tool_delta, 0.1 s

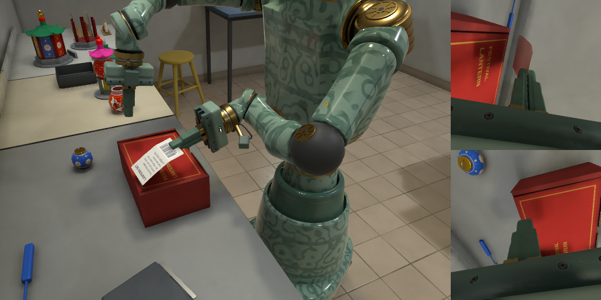R -249 405 794, -13 98 -16, 90 18 39, 0. L -114 428 667, -84 23 -49, -19 -97 -14, 0. Base. Camera 599, 0 55 83, 100 0 0

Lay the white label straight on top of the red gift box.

R500500500 L442491483499494501500 B500500500
